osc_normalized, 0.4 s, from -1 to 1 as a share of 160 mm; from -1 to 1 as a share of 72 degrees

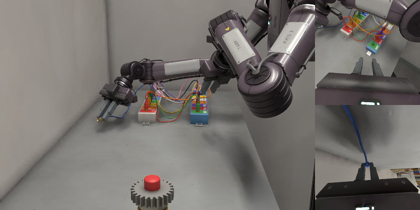R 680 -12 53, 40 67 -63, -89 46 -7, 13. L 324 -15 151, 30 -54 -79, -87 -49 0, 26. Base. Camera 379 1153 437, 9 -96 -28, -100 -9 -1

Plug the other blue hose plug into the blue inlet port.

[-0.208, -0.458, 0.373, -0.185, -0.207, 0.158, 1.00, -0.001, 0.000, 0.000, 0.000, 0.000, 0.000, 0.52, 0.000, 0.000, 0.000]
